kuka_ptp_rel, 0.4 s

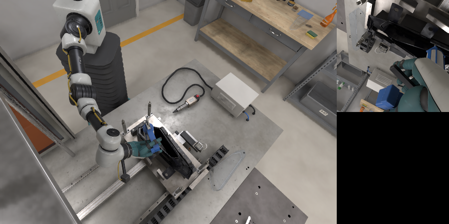R joints 53 64 44 92 -91 113, 509 -639 441, 82 56 10, 9 4 -100, 69, tips 9 18 127, 28 116 120, 3 90 126, -13 79 124, -25 87 109. Torso joints 465. Base. Camera 496 -915 1182, 4 51 -86, 99 12 11

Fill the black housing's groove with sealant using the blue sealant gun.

PTP_REL {A1 -9.38, A2 3.72, A3 7.40, A4 6.67, A5 7.54, A6 6.07}
GRIP(54.3)
